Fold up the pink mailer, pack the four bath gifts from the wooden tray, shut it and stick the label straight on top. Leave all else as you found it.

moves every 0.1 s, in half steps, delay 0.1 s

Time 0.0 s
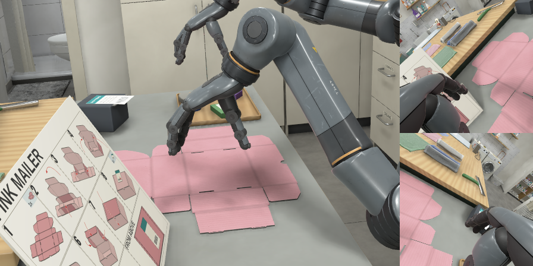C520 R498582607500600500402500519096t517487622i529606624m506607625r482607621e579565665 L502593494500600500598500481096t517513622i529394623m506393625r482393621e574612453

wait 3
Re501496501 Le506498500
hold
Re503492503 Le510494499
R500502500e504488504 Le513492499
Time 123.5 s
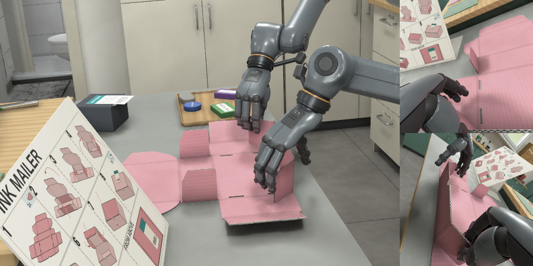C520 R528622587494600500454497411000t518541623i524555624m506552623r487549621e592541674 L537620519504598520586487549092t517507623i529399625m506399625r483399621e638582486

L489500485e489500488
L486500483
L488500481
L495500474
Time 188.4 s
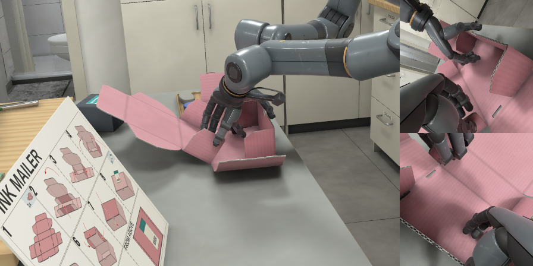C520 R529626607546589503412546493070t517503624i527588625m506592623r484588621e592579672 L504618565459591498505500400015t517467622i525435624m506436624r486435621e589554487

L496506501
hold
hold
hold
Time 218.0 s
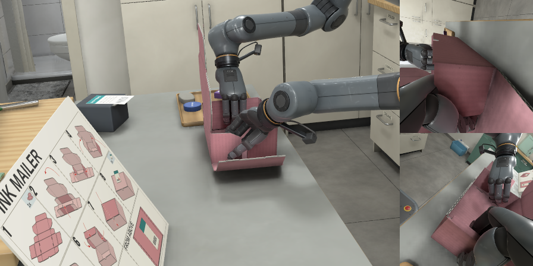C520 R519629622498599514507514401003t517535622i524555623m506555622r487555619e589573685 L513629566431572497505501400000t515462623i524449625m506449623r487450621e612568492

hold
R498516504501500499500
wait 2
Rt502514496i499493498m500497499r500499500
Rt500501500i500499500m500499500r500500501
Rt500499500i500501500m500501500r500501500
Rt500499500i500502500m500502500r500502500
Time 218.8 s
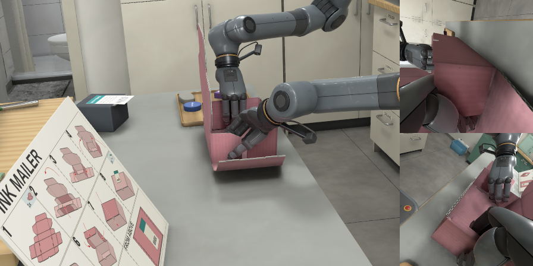C520 R519629622498599514507514401005t516534623i524555623m506555622r487555620e589573685 L513629566431572497505501400000t515462623i524449625m506449623r487450621e612568492

Rt500499500i500502500m500503500r500503499
Rt500498500i500502500m500503500r500503500
Rt500493500i501509500m500509501r499506500
Ri501511500m500511502r499509501
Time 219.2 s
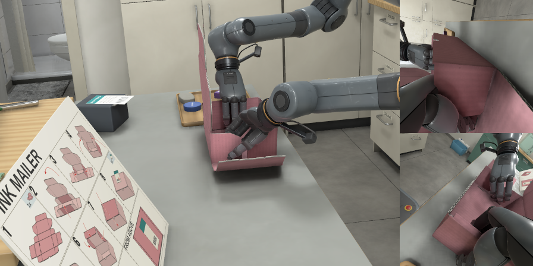C520 R519630623498599515507515401010t516532623i525558624m506559622r486558620e589573685 L513629566431572497505501400000t515462623i524449625m506449623r487450621e612568492

R497504500i501511501r499506501
Rt500498501i501506501m500503502r499506501
Ri500501501m500500501r500504500
Ri500501501r500504500
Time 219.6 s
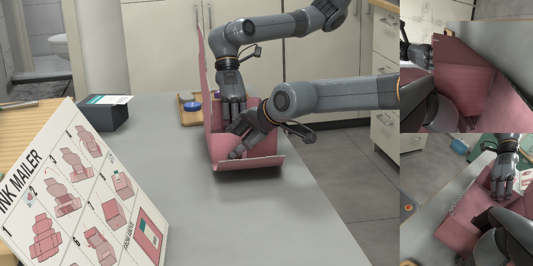C520 R519631623499599515507515401026t516526623i525568624m506569624r486567621e589573685 L513629566431572497505501400000t515462623i524449625m506449623r487450621e612568492

Rt501500500r500501500
Ri500501501r500499500
hold
R497500500t500498500i500504501m500502500r500501500
R497494500499500499500i500505501
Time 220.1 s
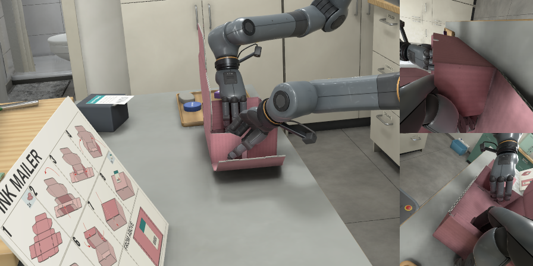C520 R519630623499599515507515401026t517525624i525568625m506569625r485569621e589573685 L513629566431572497505501400000t515462623i524449625m506449623r487450621e612568492

R499484499t500498500
R499470499i500500499
R499462499
R497462497i500498499
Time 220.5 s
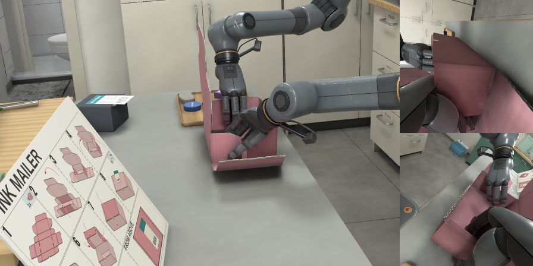C520 R519625623499599514507514401032t517523624i526572625m506572625r485571621e589572685 L513629566431572497505501400000t515462623i524449625m506449623r487450621e612568492

R496474498
R496488498m500498499
hold
R497502500
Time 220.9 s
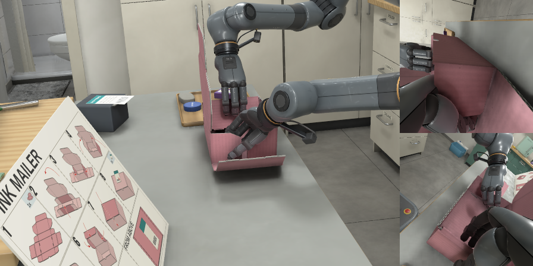C520 R519620622499599514507514401031t517523624i526571625m506571625r485571621e588571686 L513629566431572497505501400000t515462623i524449625m506449623r487450621e612568492

Ri500498500
R497504497501500501500t500502500i500499500m500499500r500496500
R498506489507498504500t500507499i500497500m500498500r500495500
R495512486508498509500
R492518488504498510500t500506499i500497500m500498500r500497500
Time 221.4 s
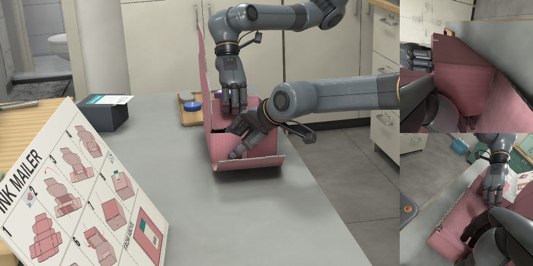C520 R519621621496598517507517402027t517526623i526569625m506570624r486567621e588571686 L513629566431572497505501400000t515462623i524449625m506449623r487450621e612568492

R492522494494498514500t500498500i500499500m500499500r500503500
R487526498482498516500t500497500
R484526501477498516500i500501500
R484524504475498515500m500501500
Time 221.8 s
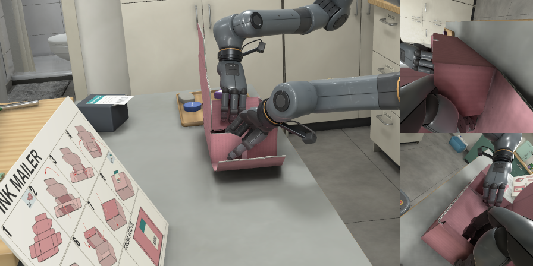C520 R517625620486599509507510401028t517523623i525569625m506568624r485569621e591573686 L513629566431572497505501400000t515462623i524449625m506449623r487450621e612568492

R488518505480500511500
R493510504t500501500
Rr500498500
R496502498500500500500t500505500i500497500m500499500r500495500
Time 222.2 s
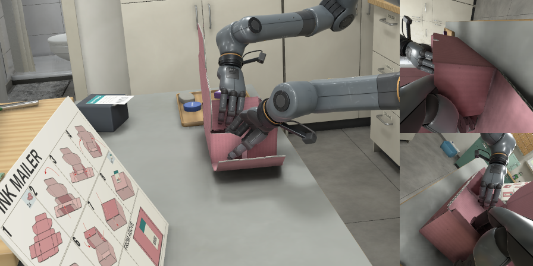C520 R515628620479598498507500400030t517523623i526570625m506569624r485569621e596573687 L513629566431572497505501400000t515462623i524449625m506449623r487450621e612568492

Rt500509499i500495499m500497500
R497502500499500499500t501517496i499490498m500495499
R497504503497500500500t503527490i499484495m500492497
R497504503494500500500t503530488i499484495m500493497r500499500
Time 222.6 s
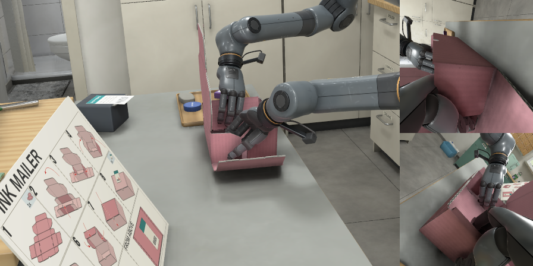C520 R515628621479598498507499400020t517529623i525565624m506566624r486564621e596573687 L513629566431572497505501400000t515462623i524449625m506449623r487450621e612568492

R497502500493500498500t503528488i499487495m500492497r500498500
R499502496490498498500t503524490i499489496m500495499r500496500
R499500496487498498500i499488496m500495499r500496500
R497498497480500499500t504523491i499488496m500495499r500496500
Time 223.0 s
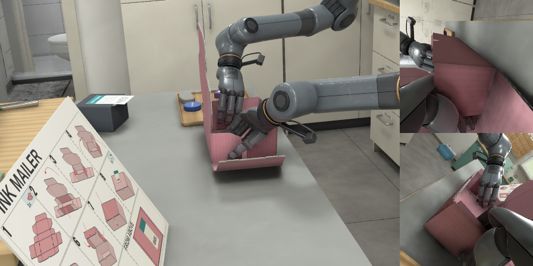C520 R515629623480598492507493400006t516537620i525559622m506560622r486562621e597573688 L513629566431572497505501400000t515462623i524449625m506449623r487450621e612568492

R497498500473500498500t504523491i499487495m500494498r500497500
R497498500476500498500t504523491i499486495m500493498r500494498
Rm500492497r501493497
Rr501492497
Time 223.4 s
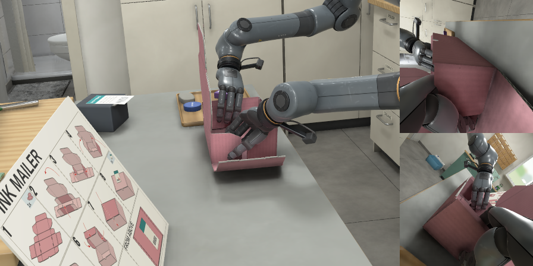C520 R515629623481595477507478403004t516539621i525558623m506560623r486561622e599573689 L513629566431572497505501400000t515462623i524449625m506449623r487450621e612568492

hold
R496498496
R496498496497500500500
hold
hold
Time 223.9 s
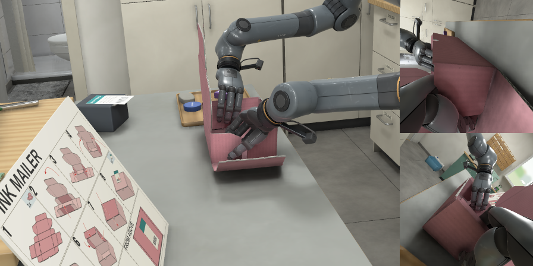C520 R515629623481595477507478403003t516538621i524558623m506559623r486560622e599573689 L513629566431572497505501400000t515462623i524449625m506449623r487450621e612568492

R500498494508504517500t505519492i499489495e528506498
R503498494516506535500t504515494i499491496r500494497
R506498495514508542500t504512496i500492497m500494497
R504500496510506540500t503510497i500494498r500494498
